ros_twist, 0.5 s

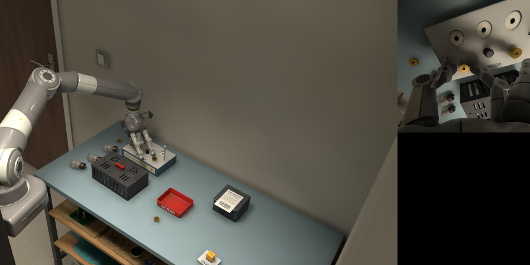R 719 -115 78, -4 -6 -100, -55 -83 7, 29, tips 0 -27 176, 30 124 158, 0 25 178, -30 124 157. Base. Camera -629 -861 1272, 77 25 -58, 37 -93 9

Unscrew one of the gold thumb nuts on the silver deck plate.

twist: {linear: {x: 0.001, y: -0.001, z: 0.000}, angular: {x: 0.00, y: 0.00, z: 0.00}}
gripper: {position: 0.006}
thumb: {thumb_x: 0.000, thumb_y: 0.010, thumb_z: -0.004}
index: {index_x: 0.000, index_y: -0.012, index_z: 0.010}
middle: {middle_x: 0.000, middle_y: -0.017, middle_z: -0.006}
ring: {ring_x: 0.000, ring_y: -0.010, ring_z: 0.007}
cmd_vel: {linear: {x: 0.000, y: 0.000}, angular: {z: 0.000}}
